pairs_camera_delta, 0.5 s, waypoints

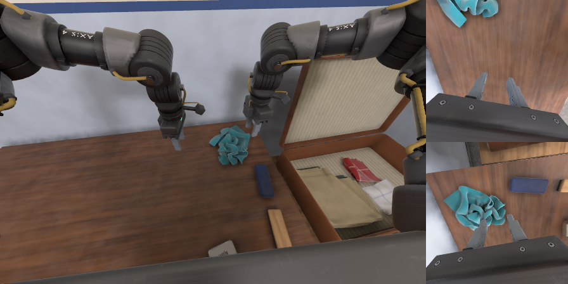R 152 -52 562, -1 66 75, 27 73 -63, 44. L -122 -1 518, 0 66 75, -8 75 -66, 44. Base. Head -6 49. Camera 711, 0 -66 -75

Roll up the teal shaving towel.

R: position x=-1 y=+0 z=+0 | L: position x=-1 y=+1 z=+0 | base forward=+24 left=-1 turn_left=-5.4
